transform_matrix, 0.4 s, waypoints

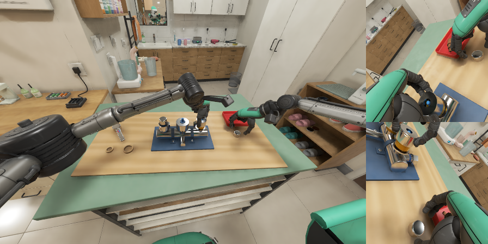R 480 -369 924, 2 0 -100, 83 56 1, 50, tips 15 15 125, 24 80 126, 7 79 125, -10 40 66, -21 39 60. L 501 -179 988, 0 -3 -100, -81 59 -2, 37, tips 15 -20 124, 24 -72 126, 6 -71 125, -10 -42 56, -22 -42 51. Base. Head -11 36. Camera 127 -17 1333, 73 -16 -67, -19 -98 2
right matrix: -0.562 0.827 0.016 0.480 0.827 0.562 -0.004 -0.369 -0.012 0.011 -1.000 0.924; gripper: 0.050; thumb: 0.015 0.015 0.125; index: 0.024 0.080 0.126; middle: 0.007 0.079 0.125; ring: -0.010 0.040 0.066; little: -0.021 0.039 0.060
left matrix: -0.587 -0.809 0.001 0.501 -0.809 0.587 -0.025 -0.179 0.020 -0.015 -1.000 0.988; gripper: 0.037; thumb: 0.015 -0.020 0.124; index: 0.024 -0.072 0.126; middle: 0.006 -0.071 0.125; ring: -0.010 -0.042 0.056; little: -0.022 -0.042 0.051
base: 0.000 0.000 0.000
head: -0.197 0.635

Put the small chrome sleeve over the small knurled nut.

right thumb: 0.015 0.015 0.124
left matrix: -0.587 -0.809 0.001 0.501 -0.809 0.587 -0.026 -0.179 0.020 -0.016 -1.000 0.977; gripper: 0.022; thumb: 0.016 -0.037 0.121; index: 0.022 -0.063 0.124; middle: 0.006 -0.063 0.123; ring: -0.011 -0.042 0.056
